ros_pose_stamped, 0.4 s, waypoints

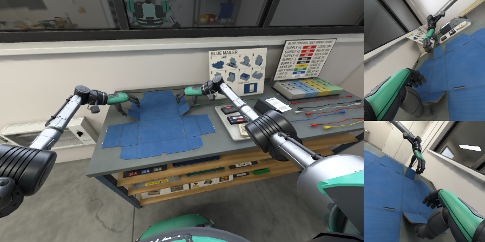R 665 -151 57, 14 32 -94, 39 85 35, 62, tips 15 9 125, 21 85 126, 4 85 125, -12 86 122, -28 88 110. L 668 144 57, 14 -31 -94, -37 87 -34, 62, tips 15 -9 125, 21 -85 126, 4 -85 125, -12 -86 122, -27 -88 110. Base. Head -12 41. Camera 117 -17 497, 68 -15 -72, -20 -98 2
right_pose: {position: {x: 0.6650, y: -0.1507, z: 0.0566}, orientation: {x: 0.208, y: 0.962, z: 0.174, w: 0.034}}
right_gripper: {position: 0.0616}
right_thumb: {thumb_x: 0.0155, thumb_y: 0.0085, thumb_z: 0.1245}
right_index: {index_x: 0.0210, index_y: 0.0852, index_z: 0.1256}
right_middle: {middle_x: 0.0041, middle_y: 0.0851, middle_z: 0.1250}
right_ring: {ring_x: -0.0124, ring_y: 0.0862, ring_z: 0.1217}
right_little: {little_x: -0.0279, little_y: 0.0876, little_z: 0.1096}
left_pose: {position: {x: 0.6679, y: 0.1438, z: 0.0573}, orientation: {x: -0.198, y: 0.965, z: -0.168, w: 0.038}}
left_gripper: {position: 0.0617}
left_thumb: {thumb_x: 0.0154, thumb_y: -0.0086, thumb_z: 0.1247}
left_index: {index_x: 0.0209, index_y: -0.0854, index_z: 0.1256}
left_middle: {middle_x: 0.0041, middle_y: -0.0851, middle_z: 0.1253}
left_ring: {ring_x: -0.0124, ring_y: -0.0858, ring_z: 0.1216}
left_little: {little_x: -0.0271, little_y: -0.0875, little_z: 0.1096}
base: {forward: 0.0000, left: 0.0000, turn_left: 0.000}
head: {pan: -0.201, tilt: 0.721}

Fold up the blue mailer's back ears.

right_pose: {position: {x: 0.6641, y: -0.0997, z: 0.0756}, orientation: {x: 0.204, y: 0.949, z: 0.234, w: 0.049}}
right_gripper: {position: 0.0612}
right_thumb: {thumb_x: 0.0154, thumb_y: 0.0093, thumb_z: 0.1248}
right_middle: {middle_x: 0.0041, middle_y: 0.0851, middle_z: 0.1248}
right_ring: {ring_x: -0.0125, ring_y: 0.0855, ring_z: 0.1217}
right_little: {little_x: -0.0279, little_y: 0.0874, little_z: 0.1097}
left_pose: {position: {x: 0.6662, y: 0.0914, z: 0.0753}, orientation: {x: -0.196, y: 0.952, z: -0.229, w: 0.051}}
left_gripper: {position: 0.0612}
left_thumb: {thumb_x: 0.0153, thumb_y: -0.0086, thumb_z: 0.1247}
left_index: {index_x: 0.0209, index_y: -0.0856, index_z: 0.1256}
left_middle: {middle_x: 0.0041, middle_y: -0.0851, middle_z: 0.1258}
left_ring: {ring_x: -0.0124, ring_y: -0.0857, ring_z: 0.1216}
left_little: {little_x: -0.0270, little_y: -0.0874, little_z: 0.1097}
base: {forward: -0.0001, left: 0.0000, turn_left: 0.000}
